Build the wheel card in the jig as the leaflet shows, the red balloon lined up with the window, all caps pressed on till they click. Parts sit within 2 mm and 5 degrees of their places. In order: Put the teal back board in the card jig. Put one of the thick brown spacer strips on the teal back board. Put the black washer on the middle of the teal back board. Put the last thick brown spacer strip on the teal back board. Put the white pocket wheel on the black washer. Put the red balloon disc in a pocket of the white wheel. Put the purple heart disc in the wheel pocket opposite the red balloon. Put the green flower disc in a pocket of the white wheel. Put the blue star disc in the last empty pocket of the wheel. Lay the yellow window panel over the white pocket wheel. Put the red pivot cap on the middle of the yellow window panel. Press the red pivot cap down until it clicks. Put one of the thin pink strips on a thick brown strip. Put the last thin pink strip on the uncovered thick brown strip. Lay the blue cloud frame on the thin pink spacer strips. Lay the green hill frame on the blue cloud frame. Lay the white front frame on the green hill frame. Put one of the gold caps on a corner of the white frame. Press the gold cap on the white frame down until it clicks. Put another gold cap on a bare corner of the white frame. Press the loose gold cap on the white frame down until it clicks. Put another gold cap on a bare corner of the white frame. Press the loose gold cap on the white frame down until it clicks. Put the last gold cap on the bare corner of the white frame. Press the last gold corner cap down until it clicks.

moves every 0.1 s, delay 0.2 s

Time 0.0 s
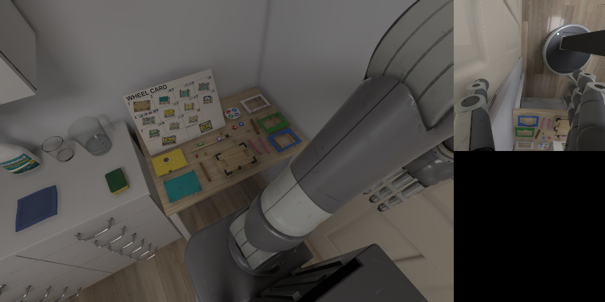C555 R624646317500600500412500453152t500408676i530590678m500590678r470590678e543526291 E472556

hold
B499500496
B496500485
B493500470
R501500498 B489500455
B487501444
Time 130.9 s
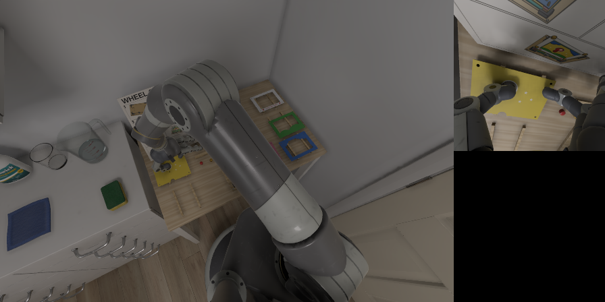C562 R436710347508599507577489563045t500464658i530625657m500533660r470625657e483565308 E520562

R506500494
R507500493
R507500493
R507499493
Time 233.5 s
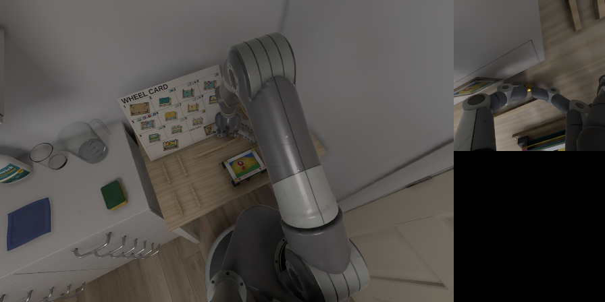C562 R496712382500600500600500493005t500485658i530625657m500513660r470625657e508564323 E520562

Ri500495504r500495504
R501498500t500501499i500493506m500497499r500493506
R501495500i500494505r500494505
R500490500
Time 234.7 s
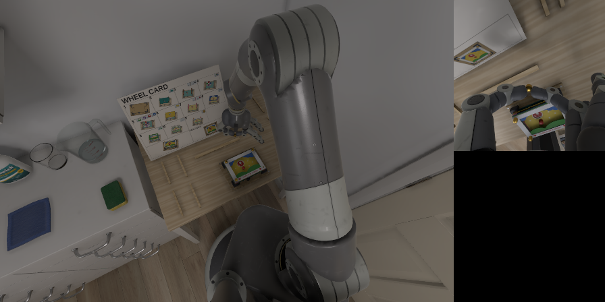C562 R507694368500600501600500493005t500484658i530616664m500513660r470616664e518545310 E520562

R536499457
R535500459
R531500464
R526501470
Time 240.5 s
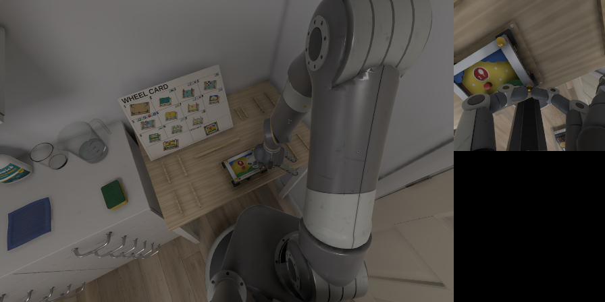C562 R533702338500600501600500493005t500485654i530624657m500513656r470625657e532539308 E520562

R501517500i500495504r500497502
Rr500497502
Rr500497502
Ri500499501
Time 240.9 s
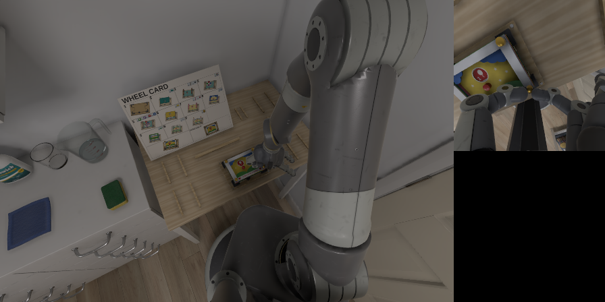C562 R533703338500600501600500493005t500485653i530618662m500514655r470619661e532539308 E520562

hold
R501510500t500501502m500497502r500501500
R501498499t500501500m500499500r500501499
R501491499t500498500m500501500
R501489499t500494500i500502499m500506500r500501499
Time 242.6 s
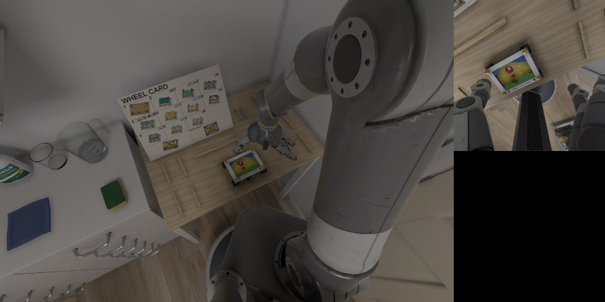C562 R521676347501600500600499493152t500409676i530622659m500590678r470625657e529527287 E520562

R480502515
R486506510
R493506505
R498503502
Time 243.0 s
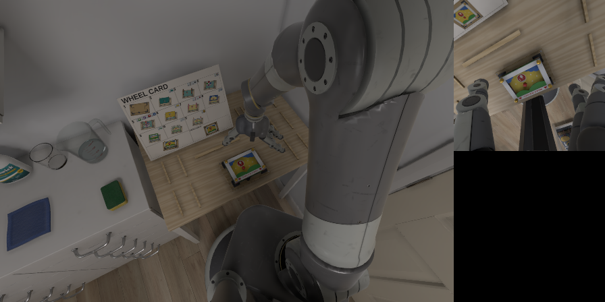C562 R514677352501600500600499493152t500407676i530622659m500590678r470625657e524530292 E520562

hold
hold
hold
hold
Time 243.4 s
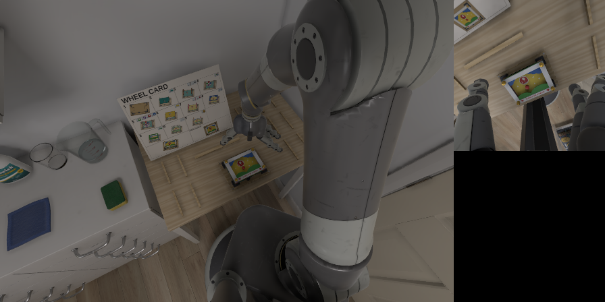C562 R513678353500600500600500493152t500407676i530622659m500590678r470625657e524531293 E520562

hold
hold
hold
hold
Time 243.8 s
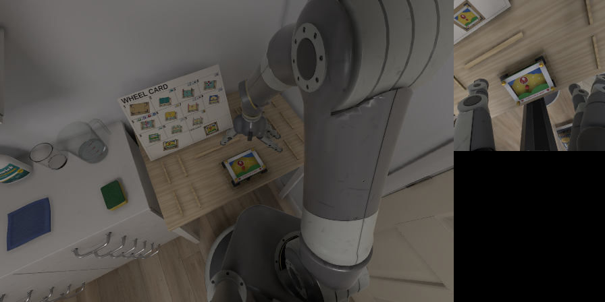C562 R514678353500600500600500493152t500407676i530622659m500590678r470625657e524531292 E520562

hold
hold
hold
hold
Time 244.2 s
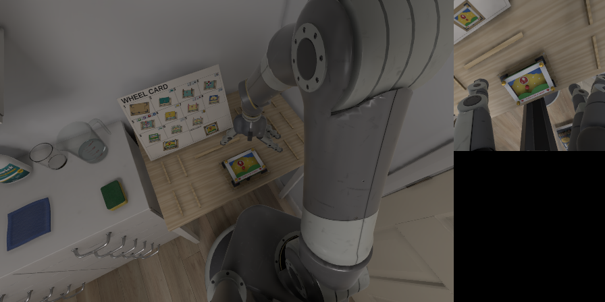C562 R514678353500600500600500493152t500407676i530622659m500590678r470625657e524531292 E520562

done
